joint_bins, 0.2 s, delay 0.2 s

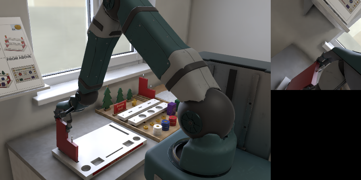R joints 93 44 112 -26 0, 39 -602 957, -1 -23 -97, -6 -97 24, 60, tips 16 9 124, 21 89 125, 4 78 124. Torso joints 740. Base. Camera 496 184 1439, -71 -62 -35, -67 74 3

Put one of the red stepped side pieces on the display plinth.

128 127 130 126 128 118 128 128 128 128 128 128 128 128 128 128 128 128 128
